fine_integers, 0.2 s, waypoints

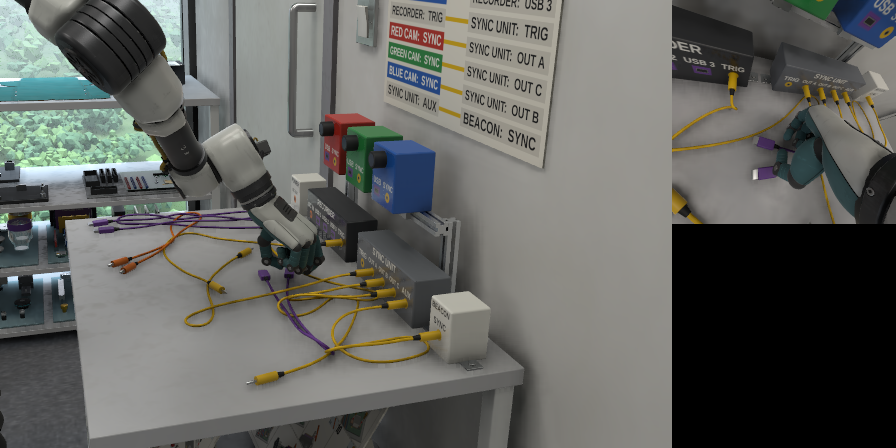R 203 -621 15, 14 12 -98, -2 -99 -13, 7, tips 17 31 107, 18 63 108, 6 43 74, -10 40 66, -21 40 59. Base. Camera -954 -890 494, 94 16 -31, 18 -98 3
20325,-62091,1453,-30099,500,-2133,686,1736,3126,10655,1782,6288,10828,640,4335,7400,-966,4008,6605,-2089,3950,5916,0,0,0

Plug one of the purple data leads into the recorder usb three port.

20388,-62035,180,-30130,502,-2146,685,1744,3108,10657,1779,6289,10821,637,4314,7393,-971,4000,6594,-2065,3953,5929,13,-6,1
